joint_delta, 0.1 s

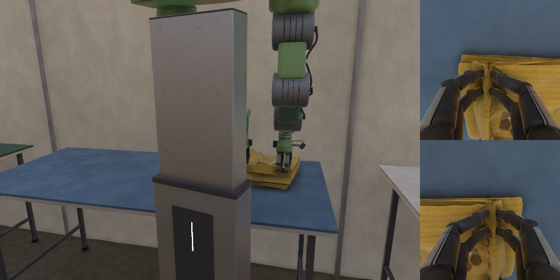R joints -16 -9 50 47 147 105 -22, 481 -81 70, 1 0 -100, -100 -9 -1, 4, tips 19 -6 144, 18 14 145, -18 14 146, -18 -6 144. L joints -12 -8 32 70 142 114 -21, 462 119 67, 1 -1 -100, 100 9 1, 4, tips 17 4 144, 18 -16 145, -18 -15 145, -18 4 144. Torso joints 832. Base. Camera -818 -432 548, 84 48 -24, 49 -87 -2

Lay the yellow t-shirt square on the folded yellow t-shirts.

R499501500497497505498496t499522488i500466479m500462476r500534477 L500500502497495507496496t501477485i500535479m500535479r500467477
